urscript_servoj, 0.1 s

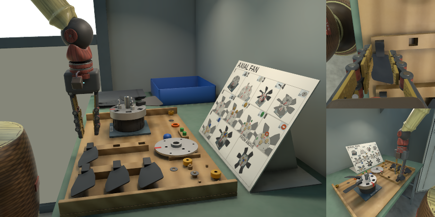R joints 17 -13 37 118 8 39 -107, 385 -79 101, 0 9 -100, 100 -10 0, 31. Torso joints 146. Base. Camera 416 -909 387, 23 93 -28, 97 -24 -3
servoj([0.2885, -0.2186, 0.6477, 2.0601, 0.1441, 0.6774, -1.8751])
rq_move(195)
set_torso([0.146])
set_base([0.000, 0.000, 0.0000])

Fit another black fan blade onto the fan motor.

servoj([0.2790, -0.2110, 0.6569, 2.0603, 0.1254, 0.6604, -1.8726])
